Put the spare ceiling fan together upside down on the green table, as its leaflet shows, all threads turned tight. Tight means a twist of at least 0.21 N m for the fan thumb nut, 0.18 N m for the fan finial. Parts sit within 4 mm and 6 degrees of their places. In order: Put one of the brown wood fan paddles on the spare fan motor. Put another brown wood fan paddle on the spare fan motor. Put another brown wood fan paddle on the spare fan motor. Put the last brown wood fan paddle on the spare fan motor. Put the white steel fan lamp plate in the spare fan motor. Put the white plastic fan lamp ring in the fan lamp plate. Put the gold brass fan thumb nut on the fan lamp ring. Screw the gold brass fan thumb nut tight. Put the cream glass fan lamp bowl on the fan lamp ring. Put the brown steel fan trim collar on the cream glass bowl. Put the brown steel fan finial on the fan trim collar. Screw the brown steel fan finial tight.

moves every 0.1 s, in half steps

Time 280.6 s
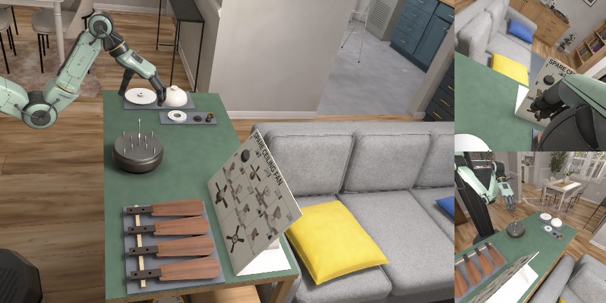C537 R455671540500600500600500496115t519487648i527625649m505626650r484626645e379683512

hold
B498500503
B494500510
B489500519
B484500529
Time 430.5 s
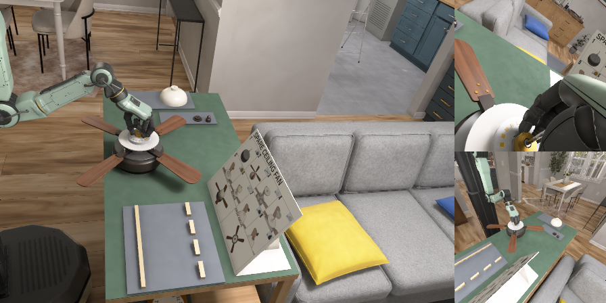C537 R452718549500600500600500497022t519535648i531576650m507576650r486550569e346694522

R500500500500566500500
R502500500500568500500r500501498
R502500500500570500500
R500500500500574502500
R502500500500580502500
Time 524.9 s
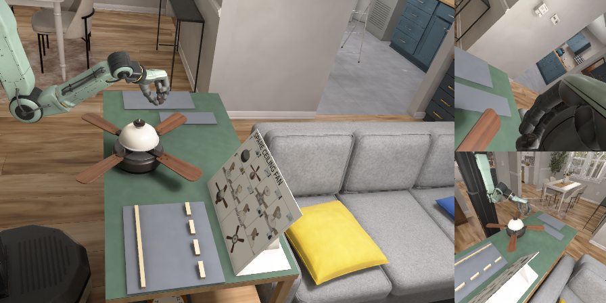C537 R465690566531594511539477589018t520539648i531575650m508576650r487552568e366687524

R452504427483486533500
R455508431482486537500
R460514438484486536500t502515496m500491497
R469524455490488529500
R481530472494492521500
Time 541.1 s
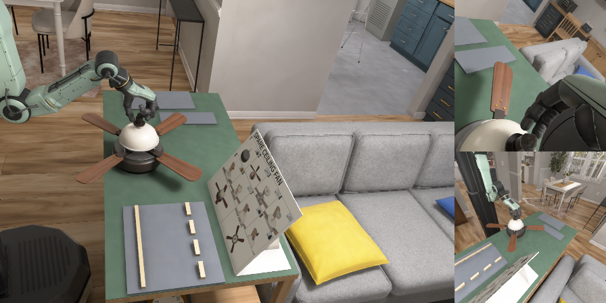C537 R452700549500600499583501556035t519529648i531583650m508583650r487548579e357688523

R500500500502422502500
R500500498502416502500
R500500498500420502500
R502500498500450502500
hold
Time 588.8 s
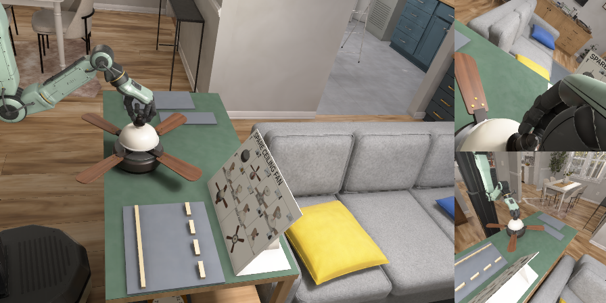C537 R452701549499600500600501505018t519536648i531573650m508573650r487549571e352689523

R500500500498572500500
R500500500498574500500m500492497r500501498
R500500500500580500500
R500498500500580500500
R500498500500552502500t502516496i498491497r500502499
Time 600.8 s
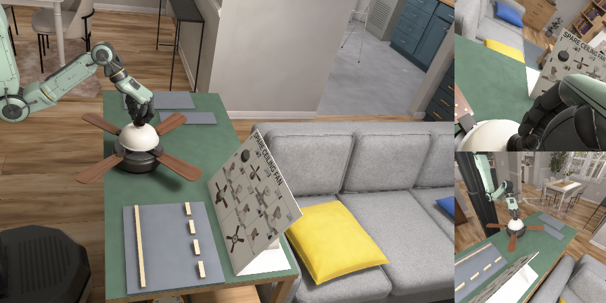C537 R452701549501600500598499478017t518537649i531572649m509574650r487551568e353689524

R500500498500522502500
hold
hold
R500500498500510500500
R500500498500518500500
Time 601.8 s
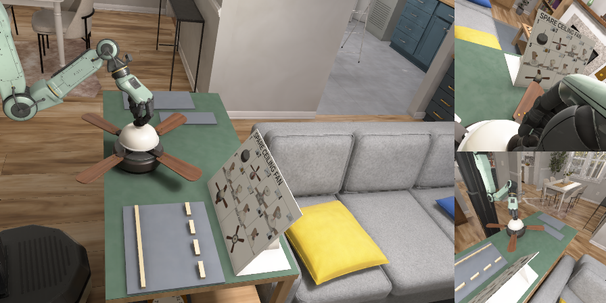C537 R452701550500600499590500455016t525538649i531571649m508574650r487551568e357688527

hold
Rt503521493i498493497m499489495
Rt501507498i499498499m500496498
Rt501500500i500501500m501500500
Rt501499500m500501500
Ri500501500
R498500498t501500500m500501500
Rt500499500i500502500m500503500
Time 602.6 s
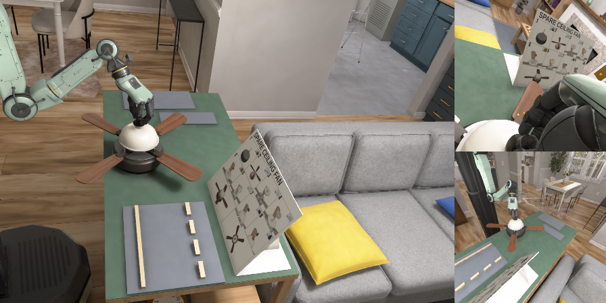C537 R452701549500600499589500455021t525534649i531573649m508576650r487551568e357688527

Rt498495499i500508500m500506500r500499503
Rt496493499i500511500m500506500r500498507
Rt496496499i500508500r500497508
Rt497499500i500502500r500499507
Rr500499505
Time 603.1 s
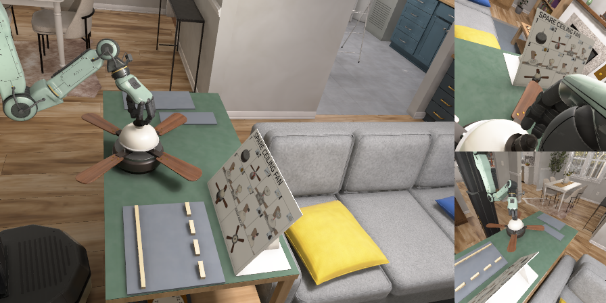C537 R452701549500600499589500455035t521529648i531583649m509583650r487548576e357688527

Rr500500503
hold
hold
Rt499496500i500504500m500504500
R500500500500502500500t499493500i500508500m500508500
Rt499490500i500511500m500510500
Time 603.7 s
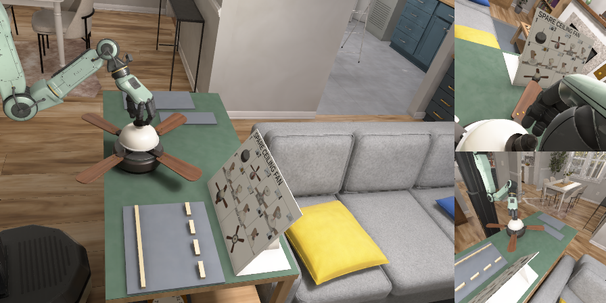C537 R452701549500600499589500454045t519524649i531588649m509588650r487548579e357688527

R500500500500498500500t500491500i500509500m500509500
R500498500
R498492502
R492472509500500498500
R482452517501496496500
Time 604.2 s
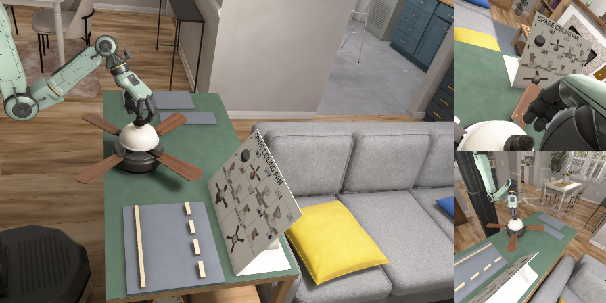C537 R451697550501600499590499456059t519517649i531595649m509596650r487548579e358688527

R465450531504488489500
R450458545508480481500
R438470551509474475500
R434478552511474476500
R436486554513474476500
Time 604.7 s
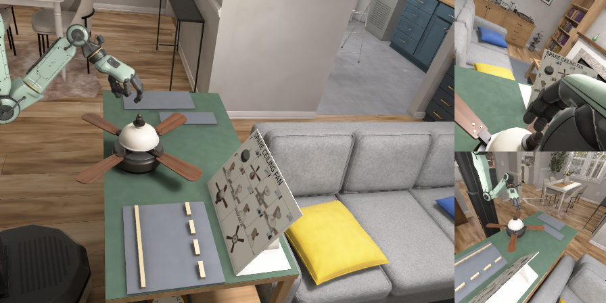C537 R439688562518598507595485472059t519517649i531595649m509596650r487548579e345689519

R440492553513476478500
R460496537509482486500
R483500515
R497502504
hold
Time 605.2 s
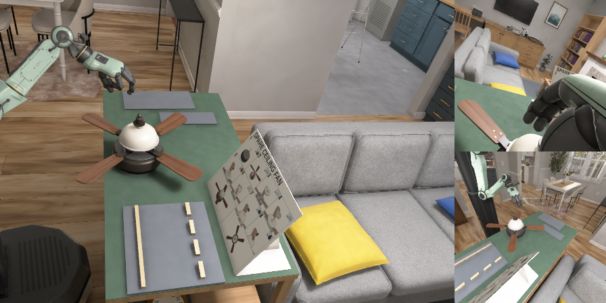C537 R430686570527595516595475483059t519517649i531595649m509596650r487548579e336687509

hold
hold
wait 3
R500500500
hold
hold
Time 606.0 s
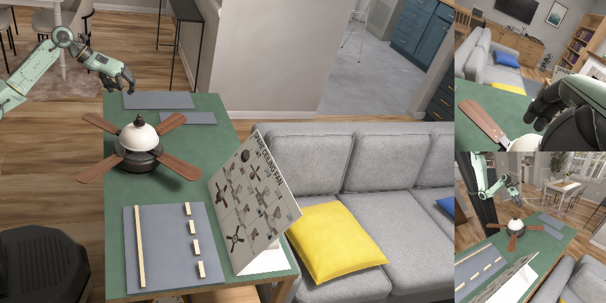C537 R430686570527595516595476483059t519517649i531595649m509596650r487548579e336687509

R495496523
R492494549
R491490574
R490488586
R489490582
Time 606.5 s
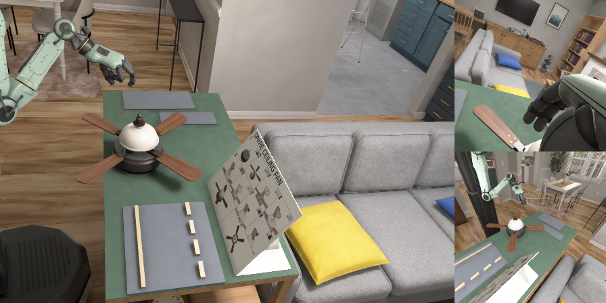C537 R428684584528595516595475482059t519517649i531595649m509596650r487548579e345688517

R490492567
R495494536
R498496510
hold
R500500498
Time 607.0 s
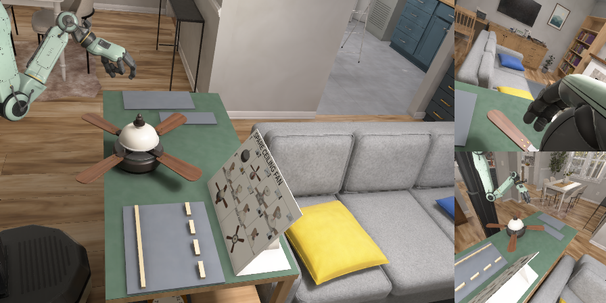C537 R426683594527595516595476482059t519517649i531595649m509596650r487548579e350689524

hold
hold
hold
hold
hold
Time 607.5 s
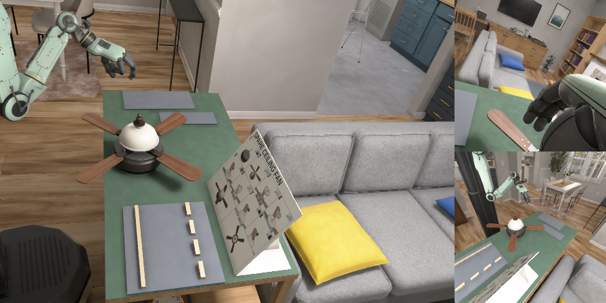C537 R427683593527595516595476483059t519517649i531595649m509596650r487548579e350689524

hold
hold
hold
hold
hold
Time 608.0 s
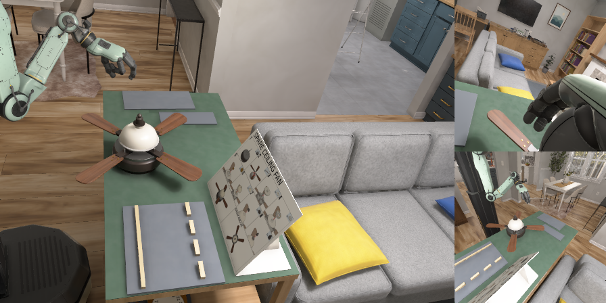C537 R427683593527595516595476483059t519517649i531595649m509596650r487548579e350689524

done
